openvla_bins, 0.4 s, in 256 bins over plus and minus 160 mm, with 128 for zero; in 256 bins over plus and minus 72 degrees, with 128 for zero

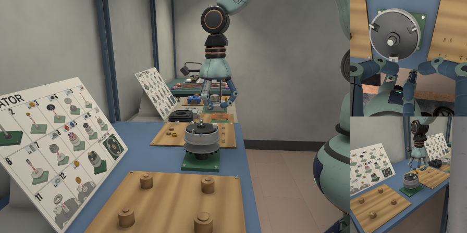R 121 -26 759, 2 97 23, 58 -20 79, 33, tips 0 -25 133, 21 12 132, -21 12 133. Base. Camera 342, -4 -96 -27

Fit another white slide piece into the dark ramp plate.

120 127 198 128 102 121 59 128 128 128 128 128 128 128 128 128 128 128 128
